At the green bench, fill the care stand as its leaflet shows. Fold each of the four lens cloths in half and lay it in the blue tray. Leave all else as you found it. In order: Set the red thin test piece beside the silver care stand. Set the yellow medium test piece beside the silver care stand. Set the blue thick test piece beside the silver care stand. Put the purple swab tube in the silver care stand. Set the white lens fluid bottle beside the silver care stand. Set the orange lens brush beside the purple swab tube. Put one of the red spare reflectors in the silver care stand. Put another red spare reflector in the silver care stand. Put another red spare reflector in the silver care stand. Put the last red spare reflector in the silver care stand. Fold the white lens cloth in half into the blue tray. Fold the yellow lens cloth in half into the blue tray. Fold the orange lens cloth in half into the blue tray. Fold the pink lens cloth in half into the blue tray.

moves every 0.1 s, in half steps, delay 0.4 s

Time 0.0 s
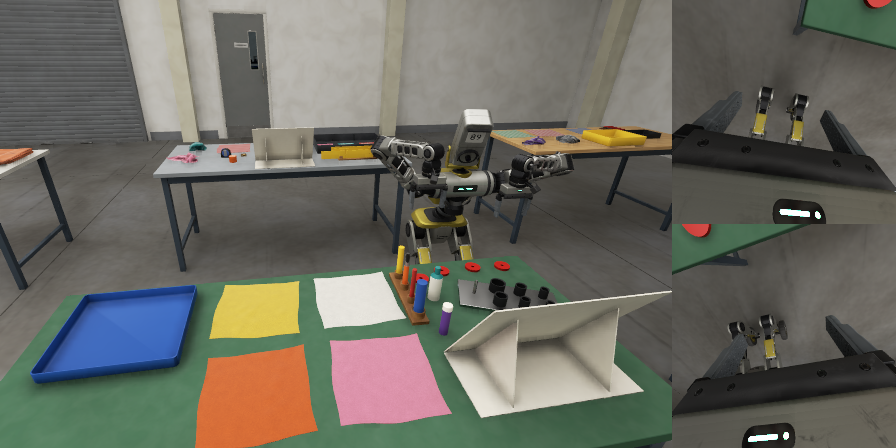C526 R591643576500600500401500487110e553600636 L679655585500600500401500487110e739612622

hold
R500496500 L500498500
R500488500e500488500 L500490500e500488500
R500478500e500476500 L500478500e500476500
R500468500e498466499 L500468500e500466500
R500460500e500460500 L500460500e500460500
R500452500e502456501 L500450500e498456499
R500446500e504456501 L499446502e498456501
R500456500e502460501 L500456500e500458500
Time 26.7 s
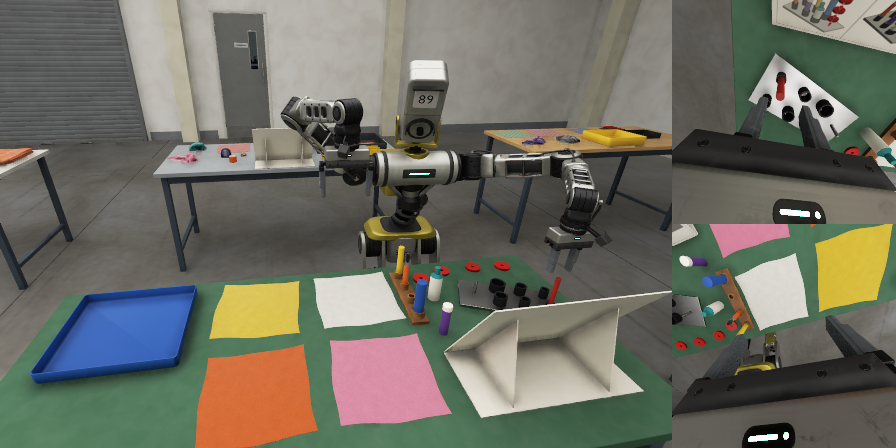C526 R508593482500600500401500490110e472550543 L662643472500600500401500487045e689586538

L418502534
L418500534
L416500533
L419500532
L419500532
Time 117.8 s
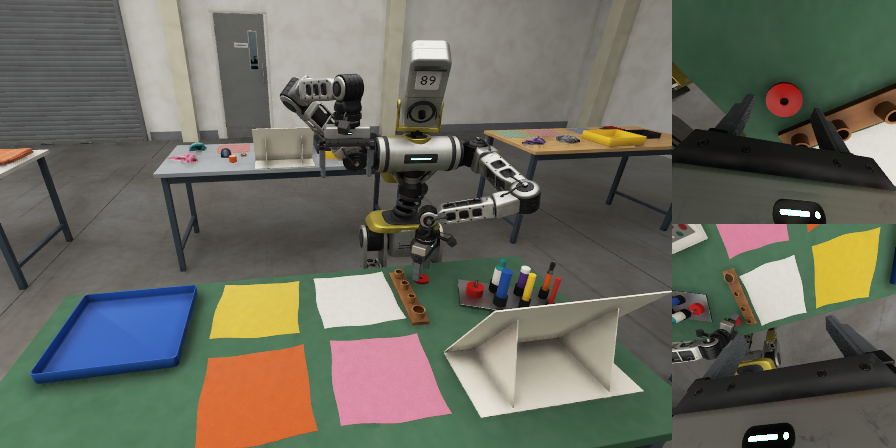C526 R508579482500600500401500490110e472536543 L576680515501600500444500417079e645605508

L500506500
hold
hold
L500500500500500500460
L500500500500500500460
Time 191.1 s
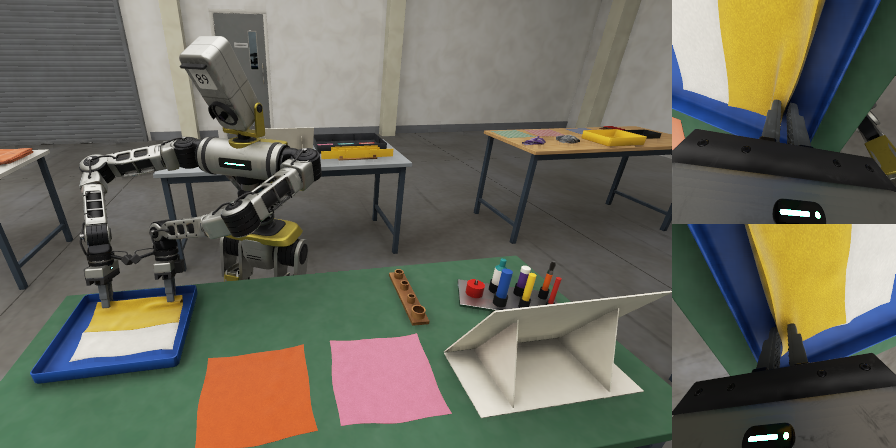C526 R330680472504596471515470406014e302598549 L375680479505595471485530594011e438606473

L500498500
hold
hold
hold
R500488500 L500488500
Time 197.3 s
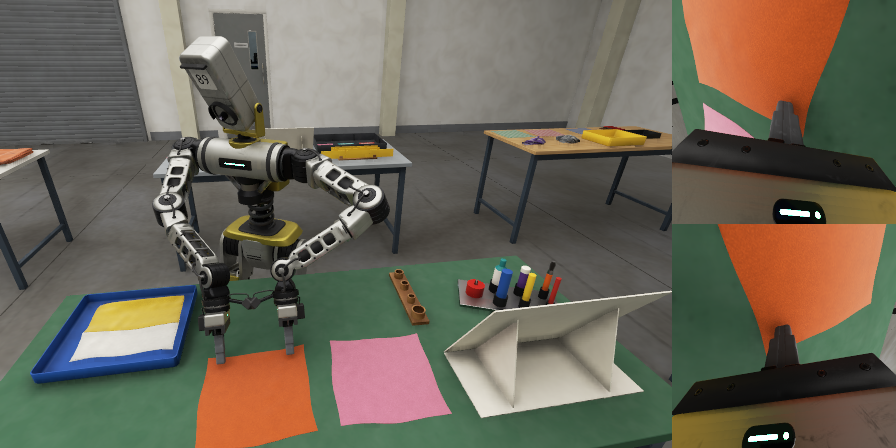C526 R430681419509588453516452414000e380612497 L473681427509588453484548586000e526597476

R500516500 L500514500
R500512500 L499510502
R500512500 L499510502
R500510500
hold
L499508502
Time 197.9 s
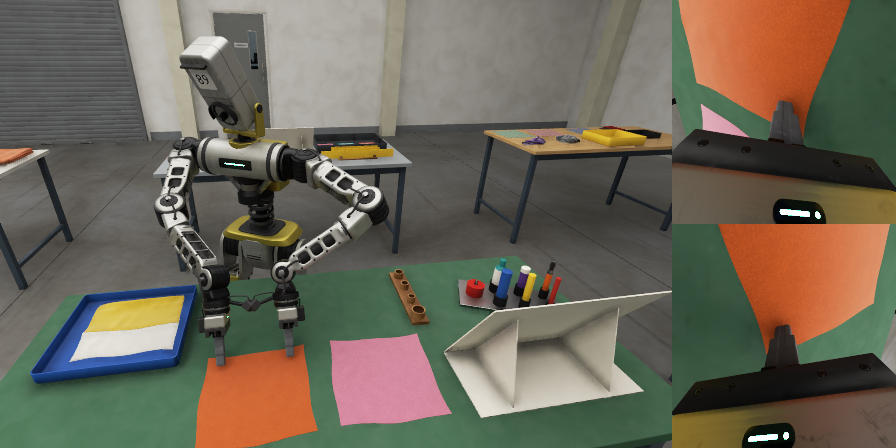C526 R430683419509588453516452414000e381613498 L473683427509588453484548586000e525598476

R499508504 L501508504
R498508508 L499508510
R497508518 L497508520
R495508528 L494506529
R493508535 L494508538
R491508541 L495508542
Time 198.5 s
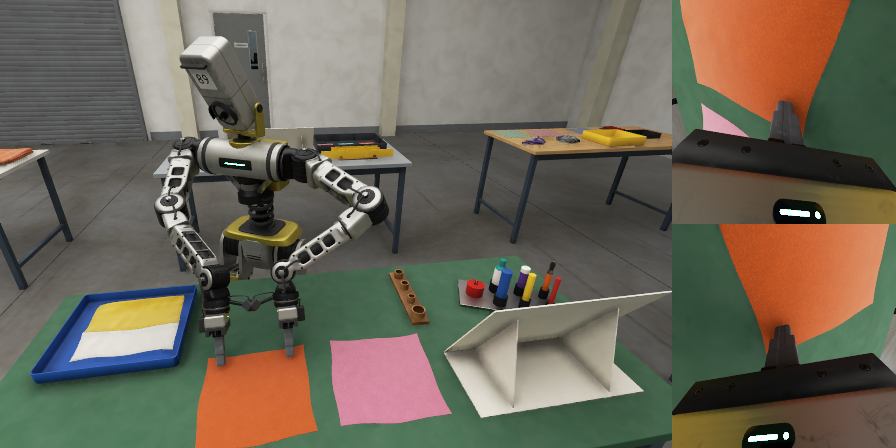C526 R430683419509587452516451414000e380613497 L473683427509587452484549586000e525598476

R492508545 L493508548
R491510547 L493508550
R489510547 L493508550
R489510547 L493508548
R489510549 L493508550
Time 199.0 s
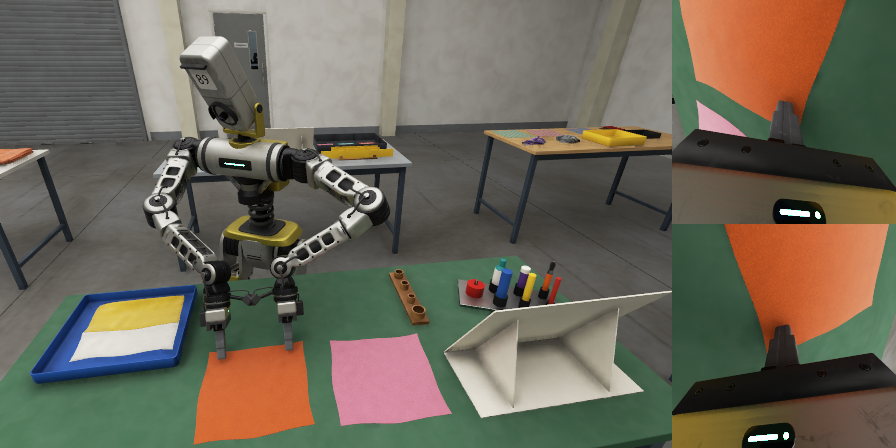C526 R428683426510587452516451414000e370612497 L471683434509587452484549586000e527599477

R491510549 L493508550
R491510547 L491508549
R491510547 L491508549
R491510549 L493508550
R489510549 L493510550
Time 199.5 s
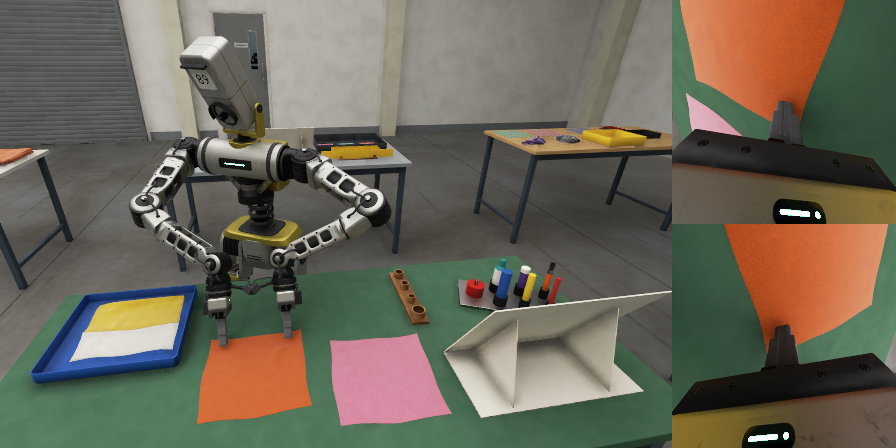C526 R426683438510587452516451415000e361612498 L469683446509587452484549586000e527601478

R489510549 L493510550
R491510549 L492510552
R491512549 L492508552
R491512549 L492508552
R488510551 L492508552
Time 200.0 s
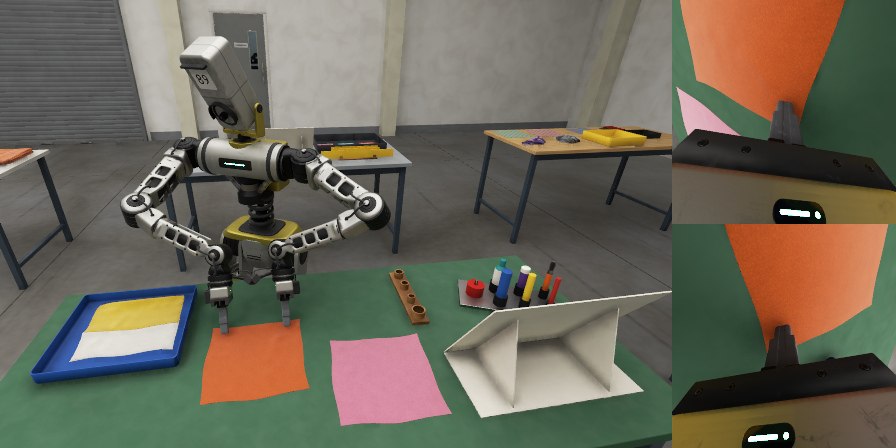C526 R424683448510587452516451415000e355613499 L467683456509587451484550585000e527603478

R490510551 L492508552
R489510547 L493508548
R492510544 L494508544
R492510537 L496508538
R493510533 L495508534
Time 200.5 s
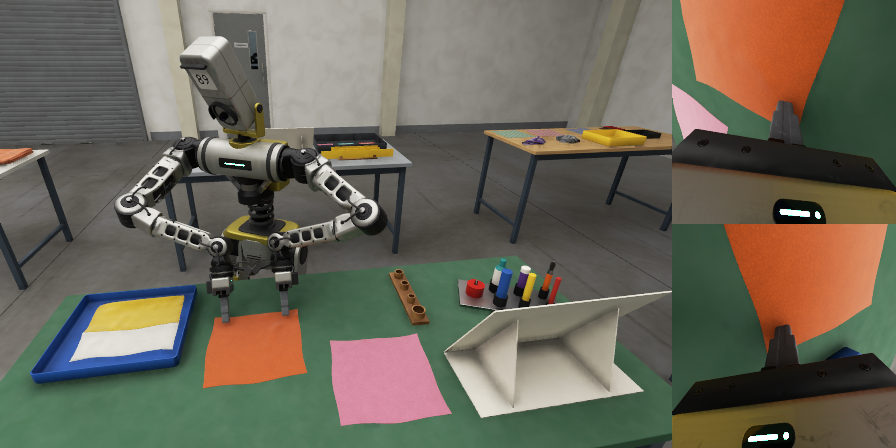C526 R422683459510587451516451415000e350614502 L465683467509587451484549585000e524607477

R495510528 L497508528
R496510522 L498508522
R495510517 L499508518
R496510514
L499506510
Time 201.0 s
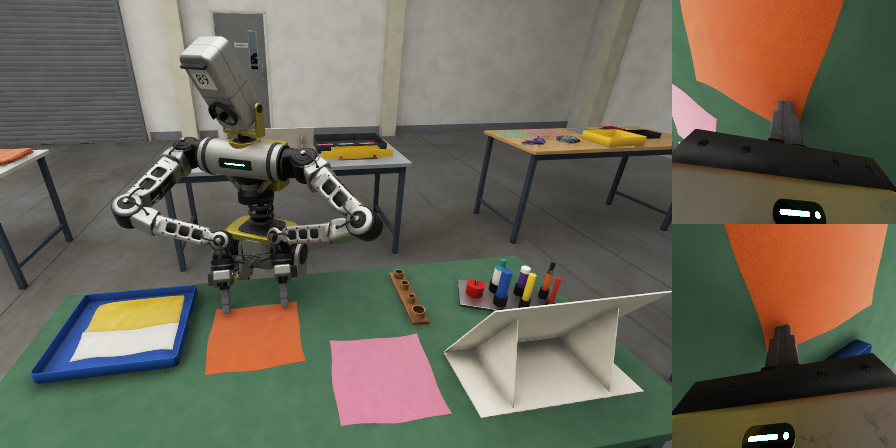C526 R421683469510587452516451415000e346616504 L463683477509587451484549585000e521612477

hold
hold
R498504508510502503500 L501500504508500500500
R497496505515502504500 L501492502516500502500
R499482498522500504500 L501480496522500504500
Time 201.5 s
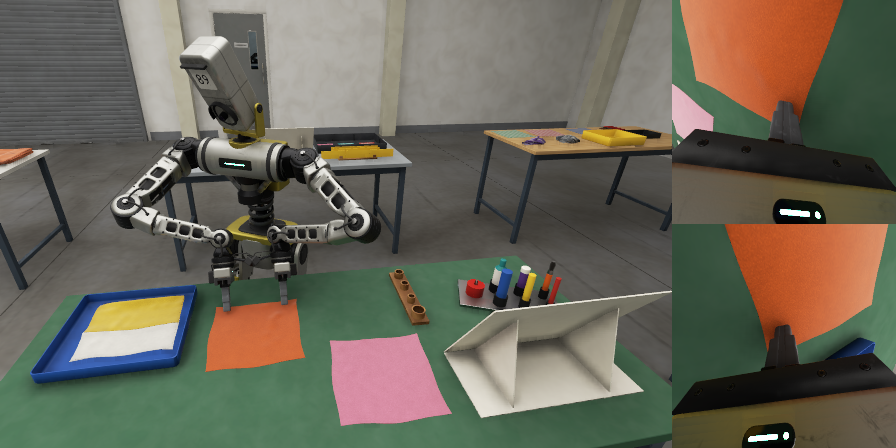C526 R420683471510587452516451415000e346616504 L463683479509587452484549586000e520613477

R501472490526500505510 L503472490526500505510
R504476478526500505500 L504478478526500505500
R505486466524500504511 L507486465524500504515
R504494455522500504500 L510494455522500504500
R505500452520500503512 L509500453519500505512
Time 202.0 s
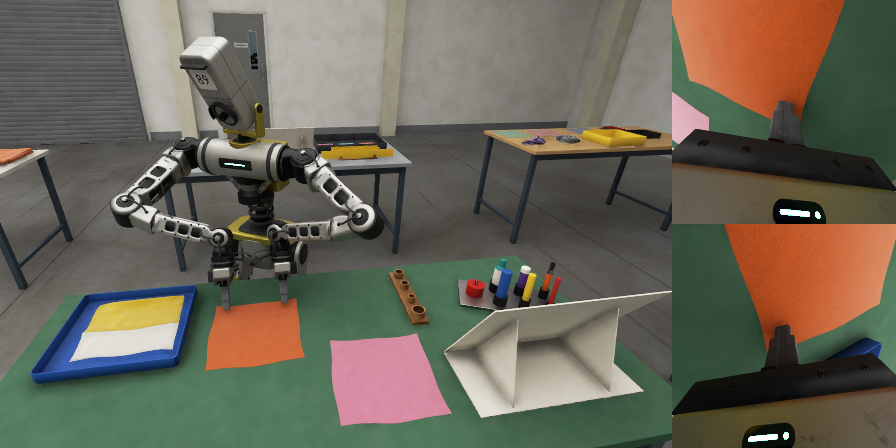C526 R420680471507593463517462409000e347612502 L463680479507593463483538591000e526606478

R505502452518500503500 L509502453517500505500
R505502452517500505511 L511502453518500503511
R503502451517500505500 L511502451518500503500
R504502454516500502506 L511504453515500504506
R504512464512500501500 L508512463514500504500e489492489
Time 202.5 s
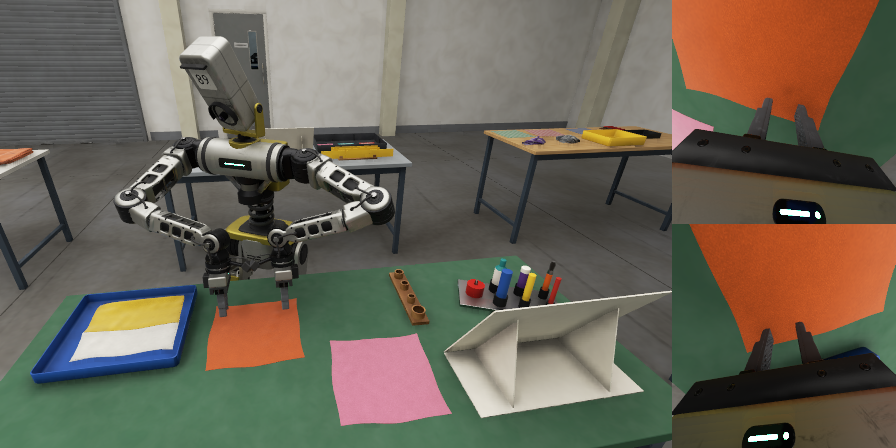C526 R421678460503599484518483403033e356609498 L465677468503599484482517597033e531598481

R503522474510500503500 L505520474510500503500e487500488
R500524484 L502524486
R500520494 L501522496
R498512499 L502512501
hold
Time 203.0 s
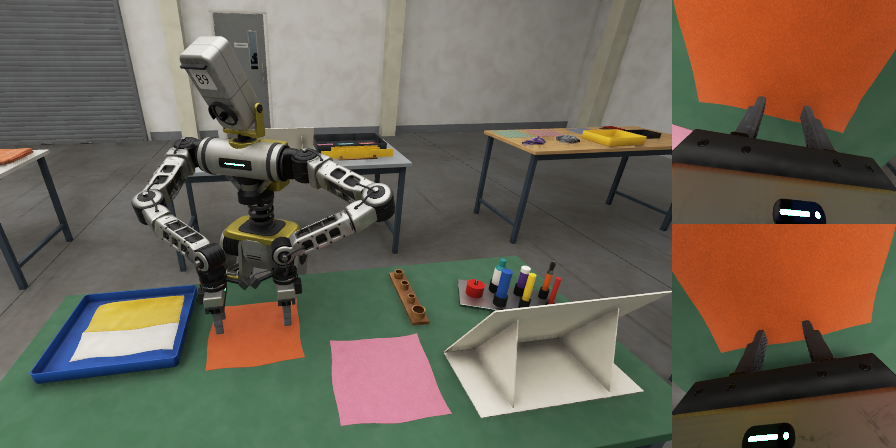C526 R422680448501600499518499402050e371610496 L468679456500600499482501598050e530597480

hold
hold
R500504500 L500504500
R500506500 L500508500
R499506502 L499508502
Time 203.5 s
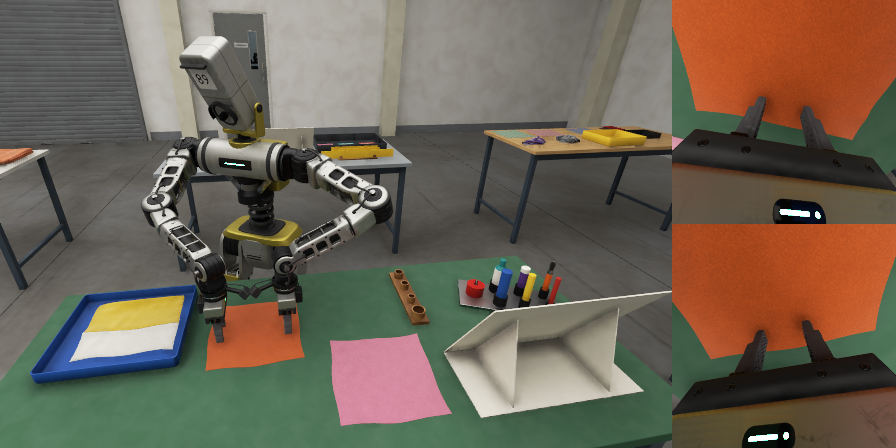C526 R422683447500600500518500402050e373611497 L468683455500600500482500598050e529598479

L499506502
L500506500
R500504500
hold
hold
R500504500500500500495 L500504500500500500496
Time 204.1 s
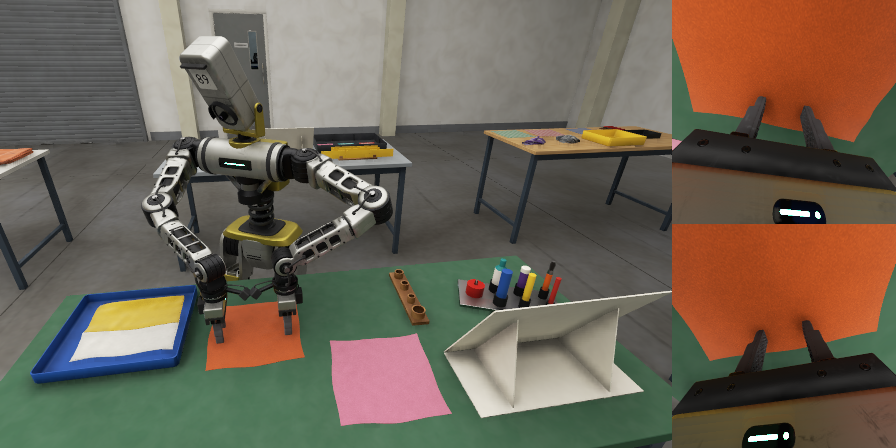C526 R422684447500600500518500402050e373612497 L468684455500600499482501598050e529599479

hold
hold
L500506500
R500504500500500500496 L500506500500500500495
hold
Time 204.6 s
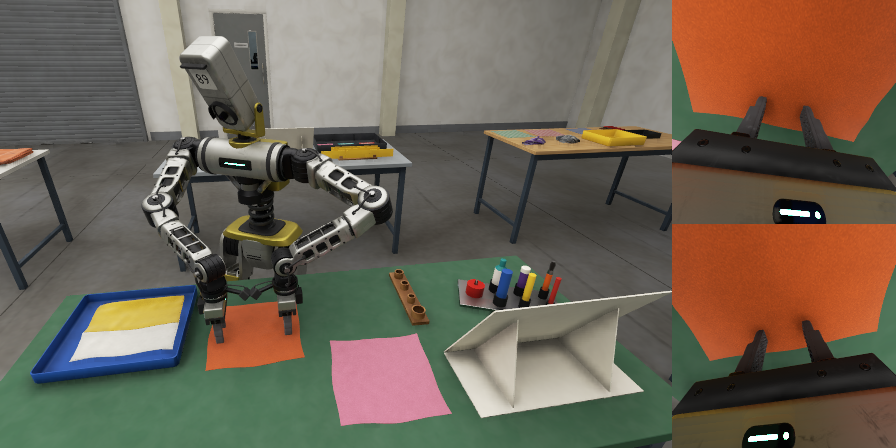C526 R422684447500600500518500402045e373612497 L468684455500600500482500598046e529599479

hold
hold
R501504498500500500495 L501504498500500500495
hold
hold
L500506500
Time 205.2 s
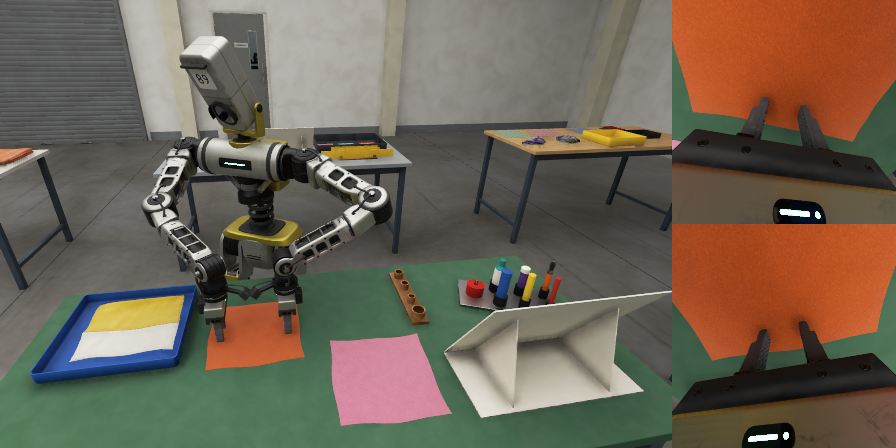C526 R422684447500600500518500402041e373612497 L468684455500600500482500598042e529599479

R499504498500502500496 L500506500500500500495
hold
hold
hold
R500504500500500500495 L501506498500500500495
hold
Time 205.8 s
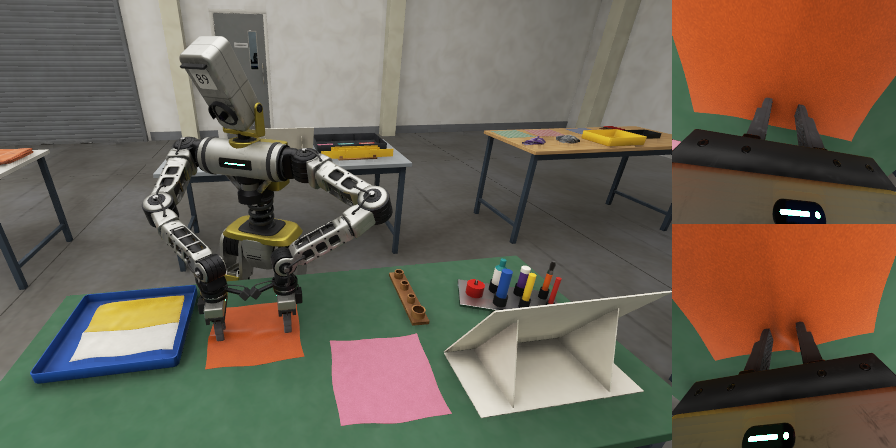C526 R422684447500600500518500402033e373612497 L468684455500600500482500598033e529599479

hold
R498506499
R499506498500500500496 L501504498500500500496
L501506498
R500504500
hold
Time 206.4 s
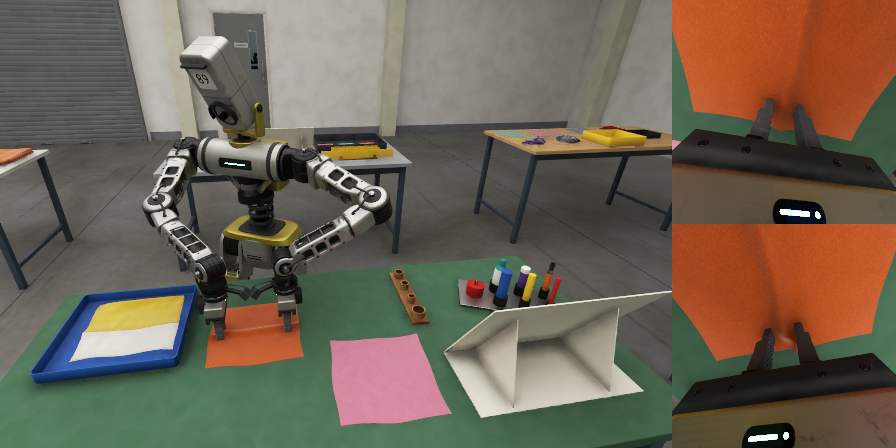C526 R422684447500600500518500402029e373612497 L468684455500600500482500598029e529599479

R499506498500500500495 L501506498500500500494
hold
hold
hold
R501504498500500500495 L502506501500500500496
hold
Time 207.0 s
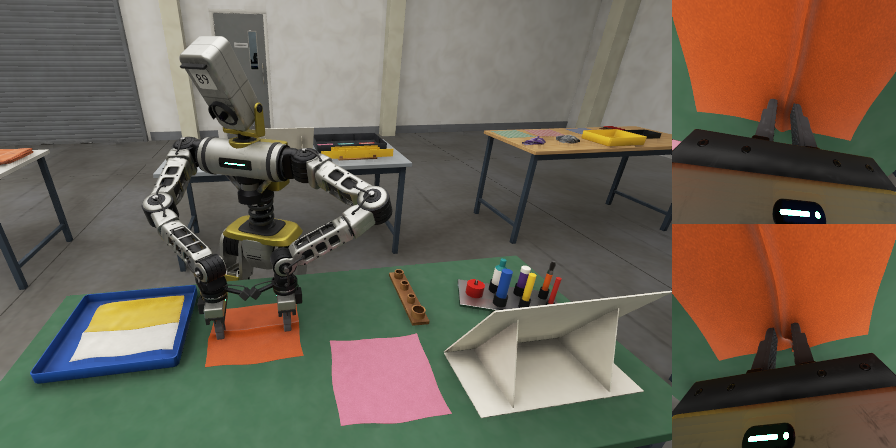C526 R422684447500600500518500402021e373612497 L468684455500600500482500598020e528599479

R500506500
hold
R498504499500500500495 L501506498500500500495
hold
R501506498
hold
R498506499500500500497 L502506499500500500497
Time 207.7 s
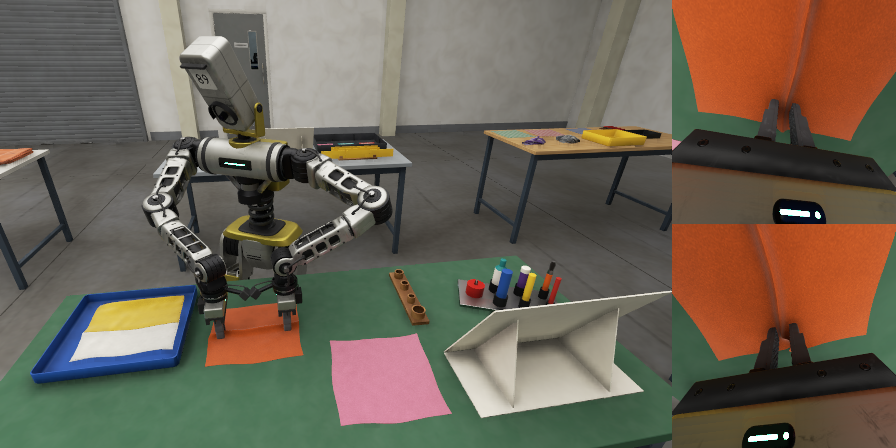C526 R422684447500600500518500402012e373612497 L467684455500600500482500598013e529599479

L502506499500500500505
hold
hold
R499504498500500500497 L502506501500500500505
hold
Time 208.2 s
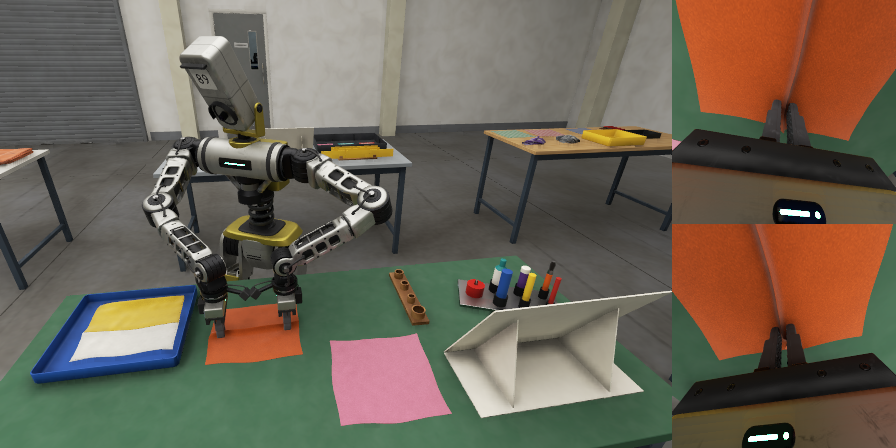C526 R422684447500600500518500402009e373612497 L467684455500600500482500598010e529599479

R500506500500500500504
hold
R498506499500500500495 L502508501501500498490
hold
L502506499502500501500
hold
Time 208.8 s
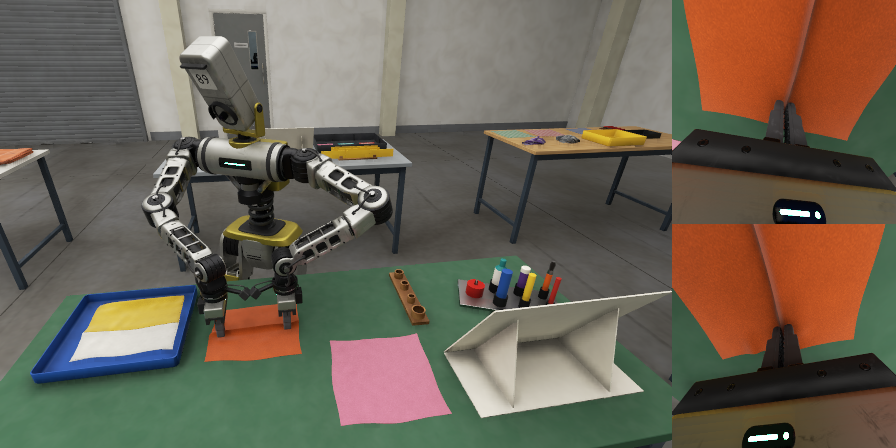C526 R422684447500600499518500402005e373612497 L467684455500600499482500598004e529599479

hold
hold
hold
hold
hold
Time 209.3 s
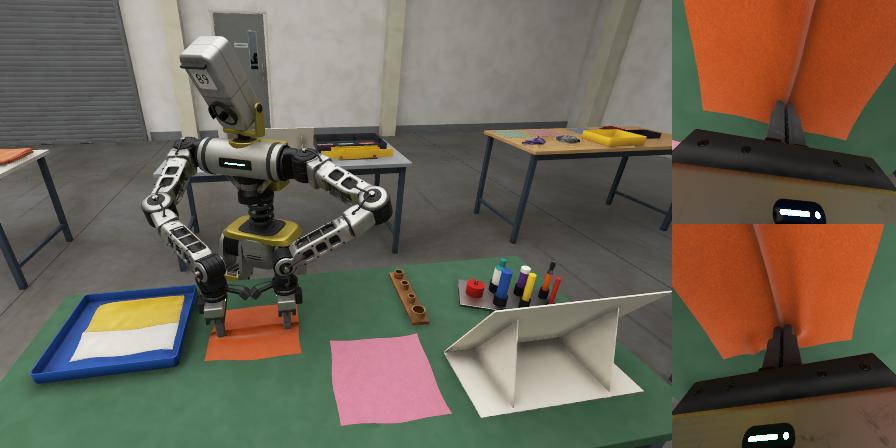C526 R422684447500600499519499402002e373612497 L467684455500600500482500598002e529599479

hold
R498494499 L502494501
R498480499 L502482501
R498462499500502500500 L500464500
R500450500 L500450500
R500444500 L501444498
R499442498 L502442501
R498442499 L500440500
R500442500 L500442500
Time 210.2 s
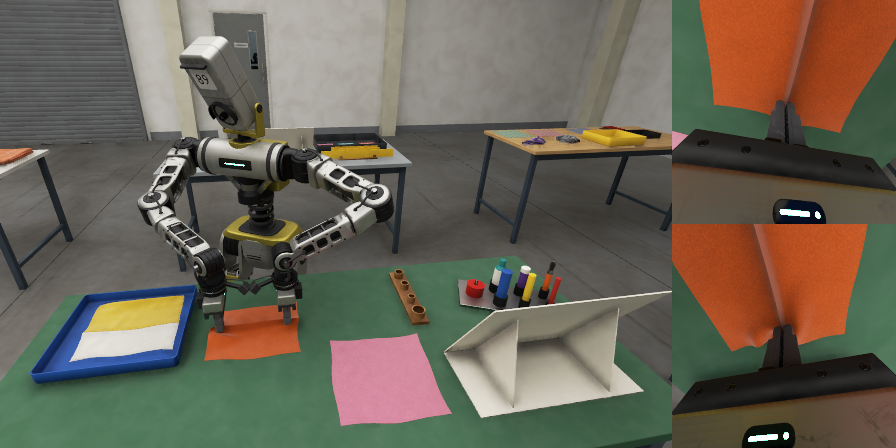C526 R422677447500600499518499402002e370608496 L468677455500600500482500598002e530596480

R500442500 L502444501
R500442500e495464495 L500442500
R498442499 L500442500
R498442499 L500442500
R498442499 L500442500
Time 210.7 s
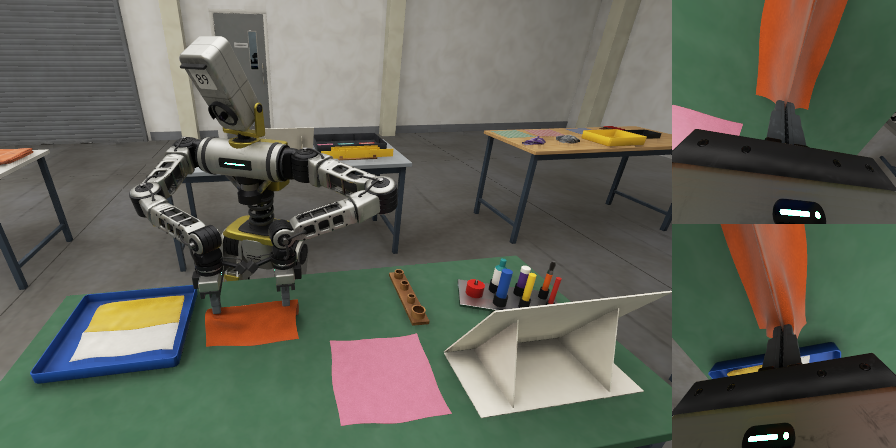C526 R422660447500600499518499402002e368601494 L468660455500600500482500598002e533592483

R496442499 L496444499
R485450496 L485450494498502499500e487480488
R470458490498500499500 L472458488496502499500e475476477
R457474484494500498500 L457474484494500498500e464488465
R447490480492502498500 L447490482494500498500e458494462
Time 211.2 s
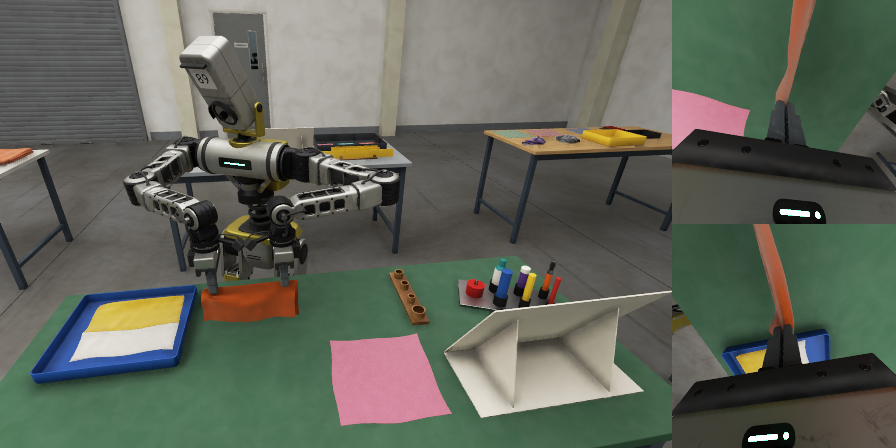C526 R422644447500600500518499402002e366592493 L467644455500600500482500598002e534587483

R444498479494502500500e459494507 L446498479494500498500
R443500481494500500500 L446498479492500498500
R443500481494500500500 L445500481492500498500
R443502481494500498500 L443502481494500500500
R444500479492500498500 L444502479494500500500
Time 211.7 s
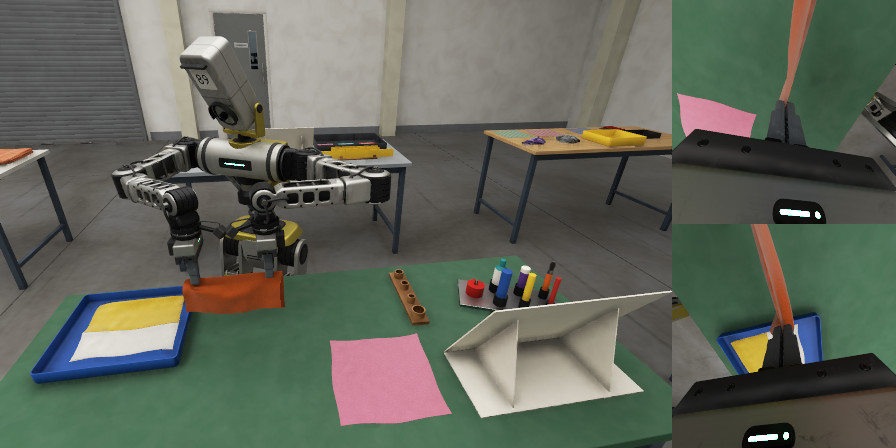C526 R410638442501600495517495402002e357589495 L455638451501600495483505598002e524583474

R443500481492500500500 L446502479492500498500
R443500481494502500500 L446500479492500498500
R443500481494502498500 L446500479492500500500
R443502481494500498500 L446500479492500500500
R443502481492500500500 L446502479492500498500
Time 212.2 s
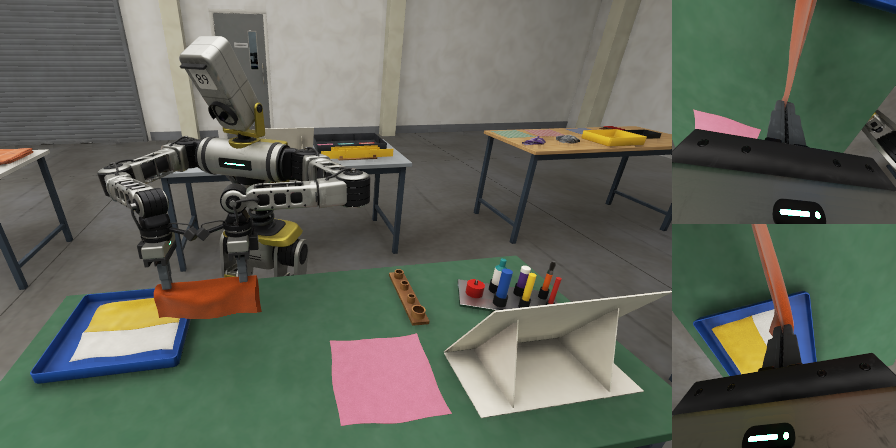C526 R396637438502599489517489402002e348589497 L441638446502599490483511598002e512582467

R443500481492500500500 L446502479492500498500
R443500481494500500500 L446502479494500500500
R444500479494502500500 L446500479494502500500
R444500479492502500500 L446500479492502498500
R443500481492500500500e478498513 L446502479492500498500
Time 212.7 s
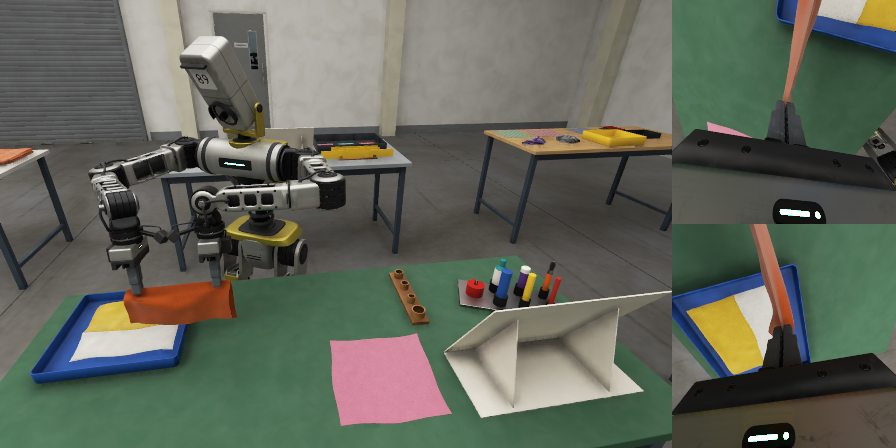C526 R379638432504598482517482403002e338590502 L424638439504598482483518597002e494582460

R443500481494500498500e479494515 L446502479492500500500
R444498479494500498500 L446502479492500500500
R443498481492500500500 L446500479494500498500
R443500481492502500500 L446500479494500498500
R443502481494502500500 L446500479492500500500e442496509
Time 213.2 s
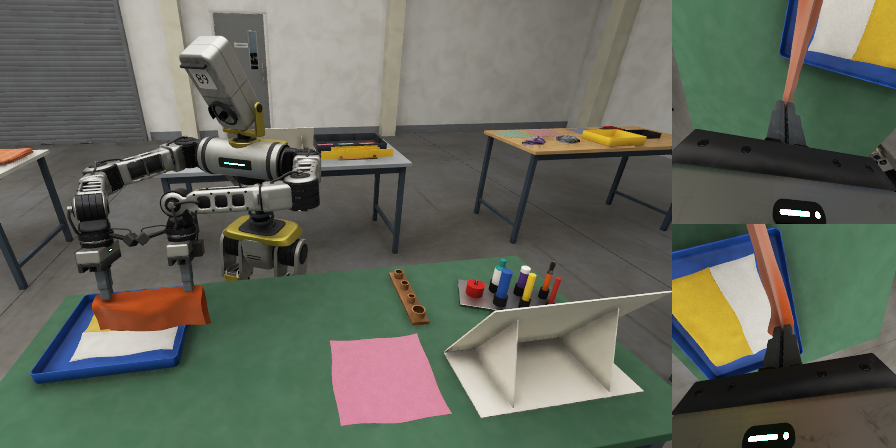C526 R363638426504597476516476404002e332590505 L409638434504597476484525596002e478582459

R445500481494500500500 L446502477492500500500
R445500481492500500500 L448502478492500498500
R451508483 L453510483494502498500
R460516487496500499500 L462516486494502498500
R478520490 L480520488
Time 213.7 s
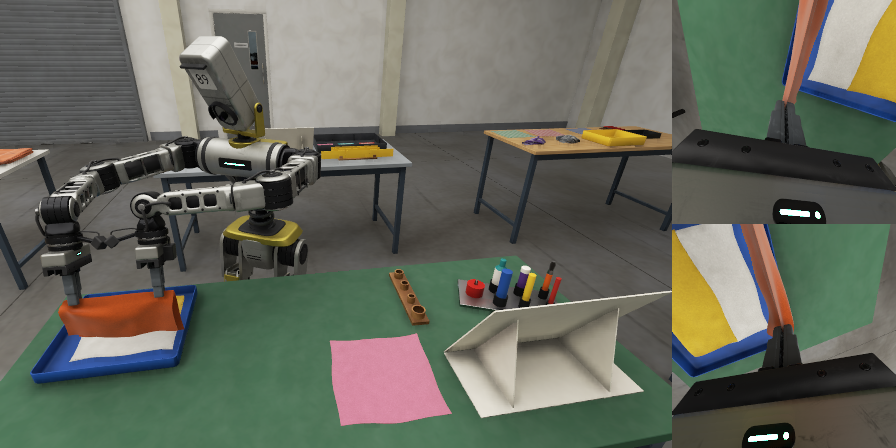C526 R349638421505595471515470406002e329591507 L395637429505595470484530594002e464582460

R491520495498502501500 L493522494
R498512499 L499514498
hold
hold
hold
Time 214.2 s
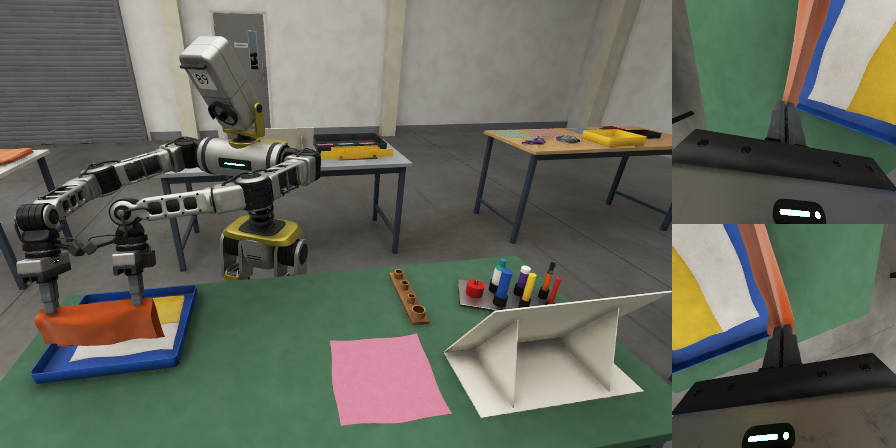C526 R339641418506594466515466407002e329593508 L384641425506594466485534593002e450585464

hold
L502502501
hold
R500504500 L502504501
R500508500 L502508501
R498516499 L500516500
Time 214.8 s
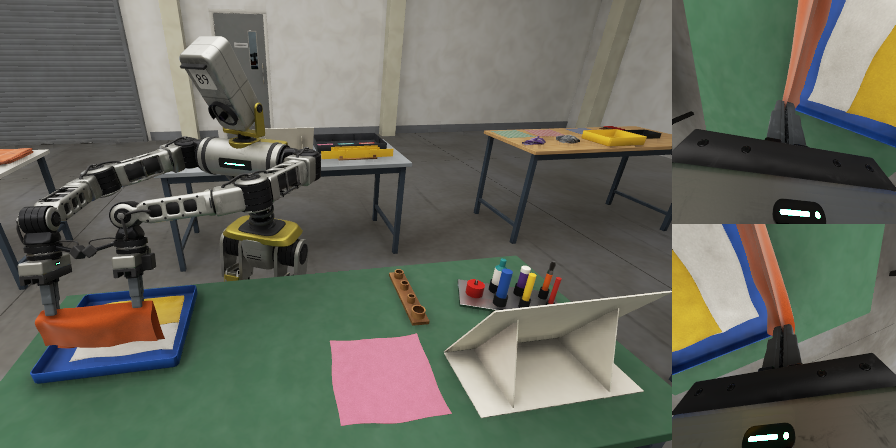C526 R339642418505594466515466407002e328594508 L384642425506594466485534593002e450585464

R498522499 L500524500
R499526502 L499528502
R499528504 L501528502
R498530508 L500528506
R497526510 L499526512
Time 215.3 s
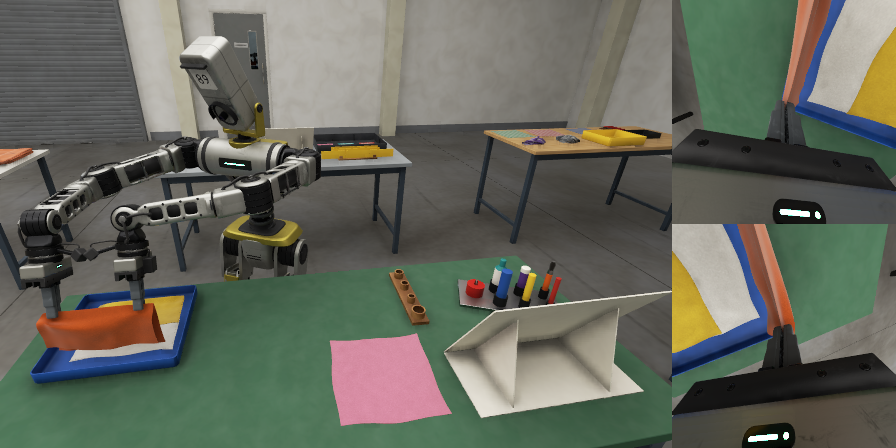C526 R339645418505594466515466407002e328595508 L384646425506594467485534593002e450587464

R496524515 L498522516
R495522519 L497520520e498502501
R496518522 L496520524
R496518524 L498520524
R496520524 L498520524
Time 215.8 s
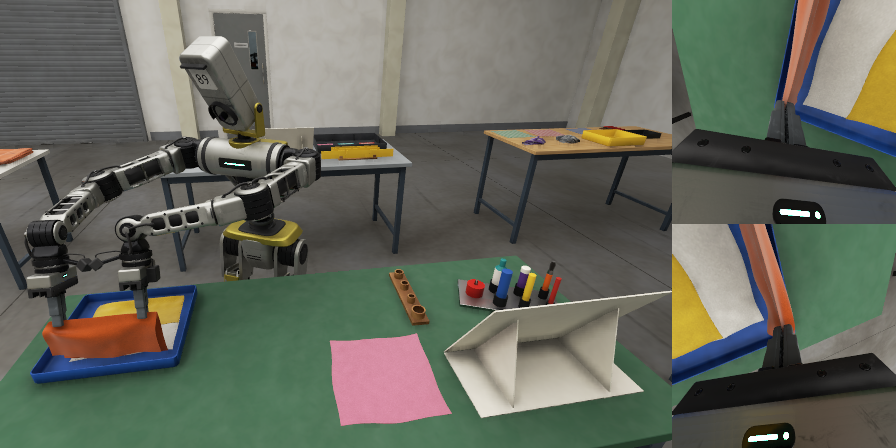C526 R338653420505594466515466407002e326599510 L384653428506594466485534593002e450591464

R496520522 L498520522
R496520522 L498520522
R494520521 L496520522
R494520521 L496520522
R496520522 L496520522
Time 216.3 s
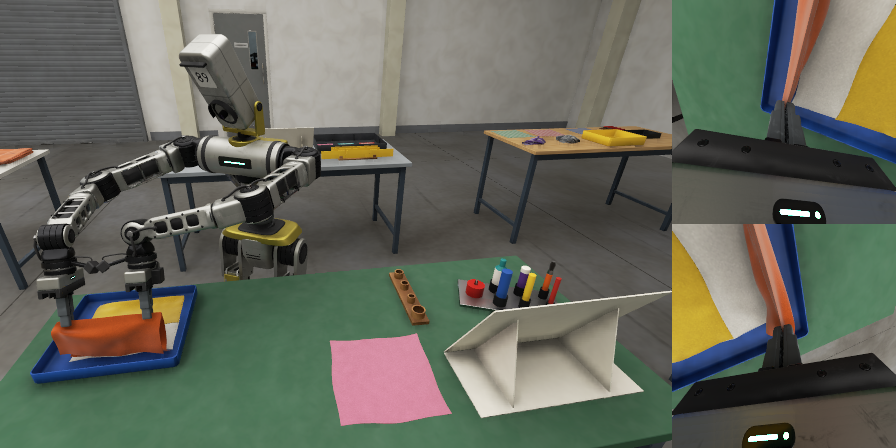C526 R337658427505594466515466407002e321601516 L383658434506594466485534593002e450593465

R496520522 L498520522
R496520522 L498520522
R494520521 L496520522
R495520519 L496520522
R497522520 L497522520
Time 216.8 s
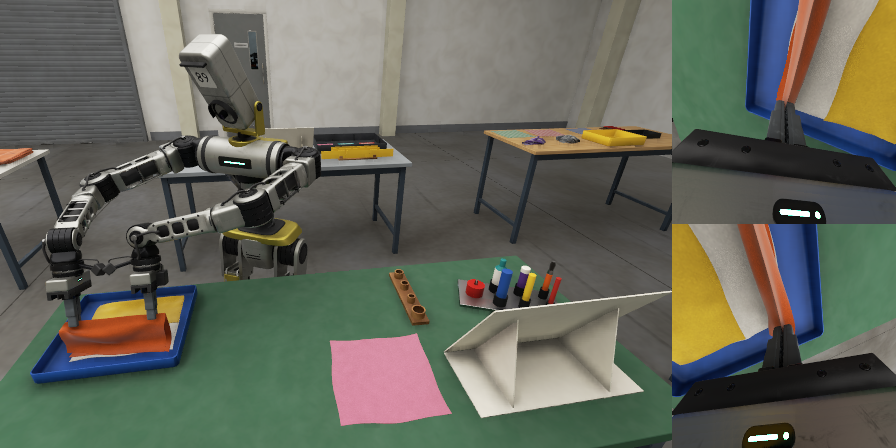C526 R336663432505594466515466407002e318604520 L382664439506594466485534593002e449595465

R496522522e485500517 L497522520
R494520521e486502515 L499522520e495506503
R495520519e490504516 L499520520
R495522519e491504516 L497518520
R497522520e493510517 L496522522
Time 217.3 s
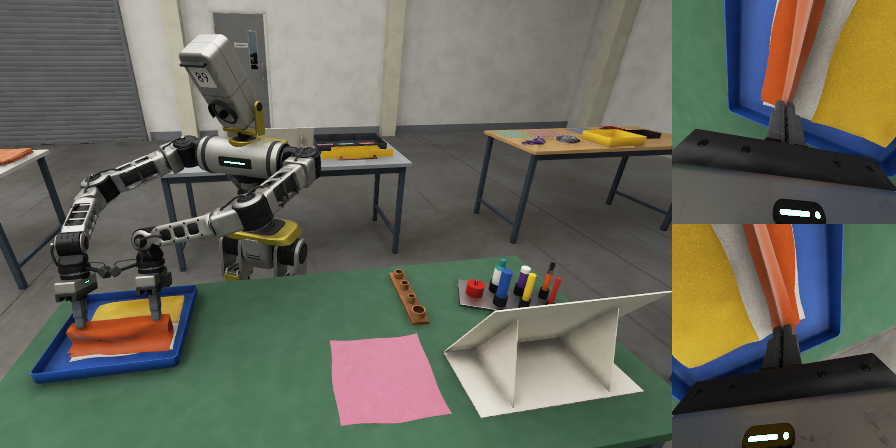C526 R335670439505594466515466407002e314606526 L381670446506594466485534593002e447599466

R497520520e493510517 L497522520
R495518517 L499520518
R496516514 L498514514
R497512510 L499510510
R498506508 L500508506
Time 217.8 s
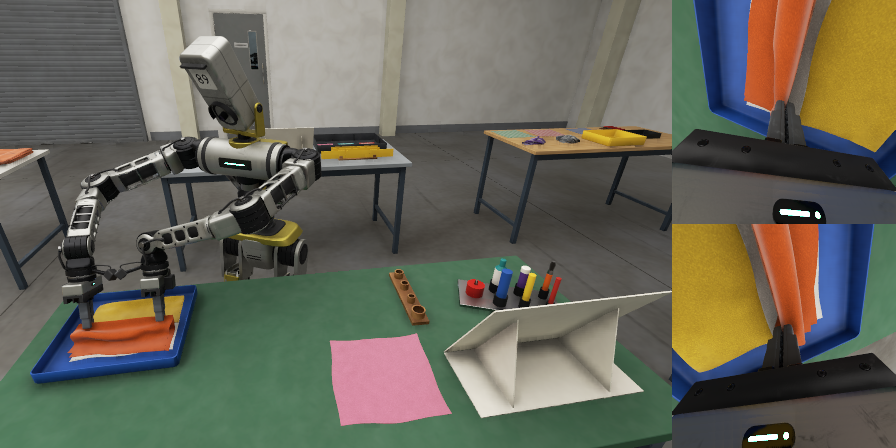C526 R335675444505594466515466407002e312607529 L380675451506594466485534593002e446601467

hold
R498500499
hold
hold
hold
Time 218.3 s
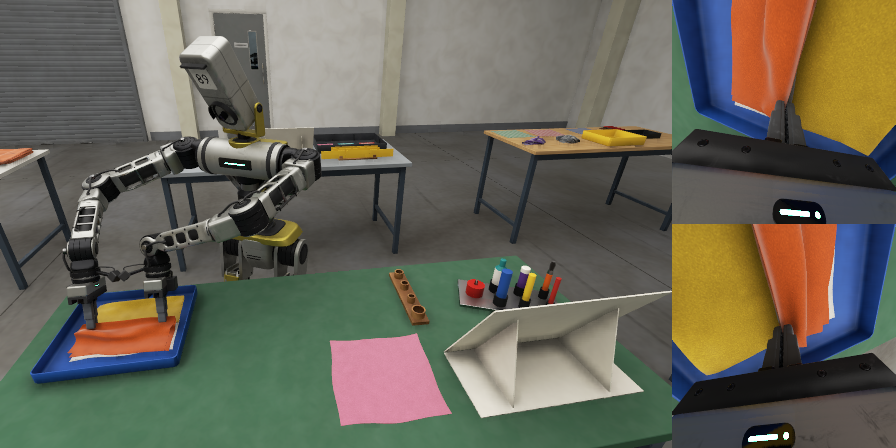C526 R334678447505594466515466407002e311609532 L380679454506594466485534593002e445603468

R499500502 L499500502
R499500504 L501500504
L501500504
R499500504 L501500504
hold
R498500501500500500510 L499500502500500500510
R498500499500500500508 L500498500500500500508
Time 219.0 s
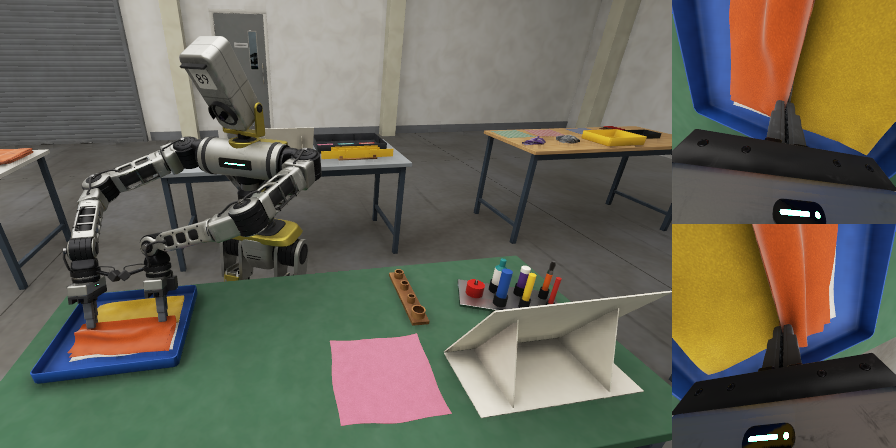C526 R334678447505594466515466407002e310609533 L380679455506594466485534593002e445603469

R500498500500500500514 L500496500500500500506
R502496499
R502496501500500500512 L500496500500500500518
R502496501
L500498500
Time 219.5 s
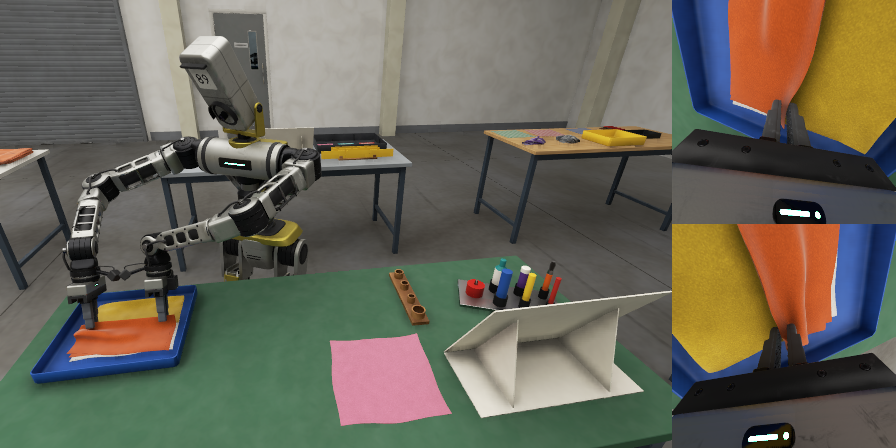C526 R334678448505594466515466407016e310609533 L380678455506594466485534593010e445603468

hold
hold
hold
R500488500 L500486500
R499472502 L499472502
R499456502 L499458504
